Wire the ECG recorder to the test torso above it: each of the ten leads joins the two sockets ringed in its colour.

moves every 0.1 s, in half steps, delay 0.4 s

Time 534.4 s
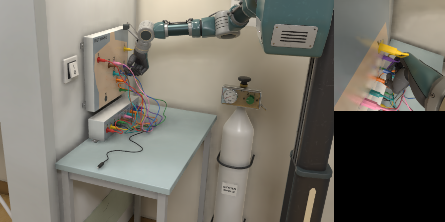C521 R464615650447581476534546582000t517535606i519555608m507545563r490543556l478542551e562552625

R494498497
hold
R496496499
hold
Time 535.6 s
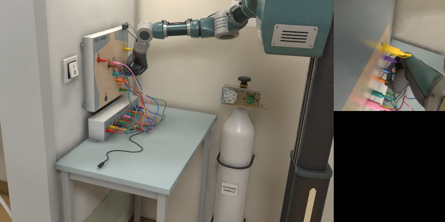C521 R463614651446581477534546582000t516536606i519555608m507545563r490543556l478542551e561553624

R487490501
R486490503
R483490503
R482490501
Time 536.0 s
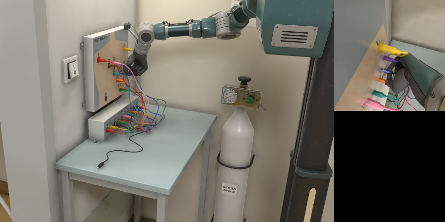C521 R462614651442579482536546581000t515537606i518556609m507545563r490543556l478542551e562553625

R480490503
R480490503
R479490504
R476490504
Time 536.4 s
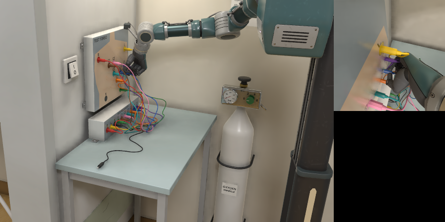C521 R461614651440578483537546581000t514537606i518556609m507545563r490543556l478542551e561553624

hold
hold
hold
hold
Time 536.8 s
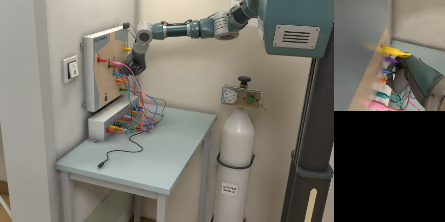C521 R460614652440579483537546581000t513537606i518557609m507545563r490543556l478542551e560554624

hold
R493494501501500501500
R504496499500500500500t509526480
R507498499t507520487i505478483m500499503r500499502l501500501
Rt505506496i502494494m500498507r500498506l501498505
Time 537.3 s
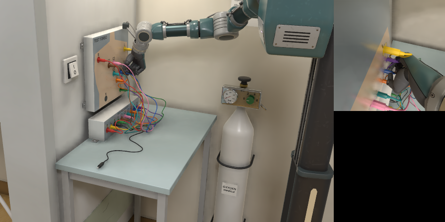C521 R460614652440578483538546581000t513538606i518557609m507545563r490543556l478542551e559554623

Rt504494500i499506498m500499507l501498508
Rt504492501i499509499m500500506r500499508l501498506
Rt502491502i498509500m500500505r500499505l501499504
Rt501495501i499506500l500500502
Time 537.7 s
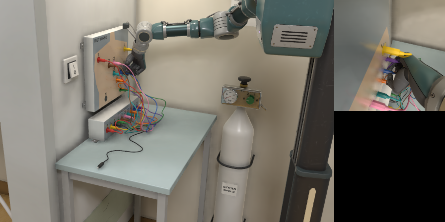C521 R460614652441579483538546581000t514537606i518557609m507544564r490542557l478542551e560553624

Rt500499500r500500501l500500501
R506496497
R511496494
R518494493i500498500
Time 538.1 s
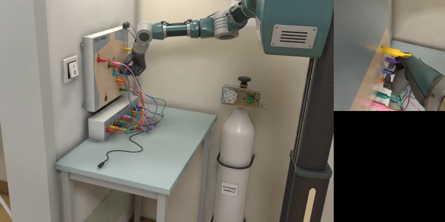C521 R460614652440578483537546581011t518529607i517566608m507543573r490540565l479539559e561553624

R530490493
R540486492i500498501
R547490485
R551496478500498500500i500499500
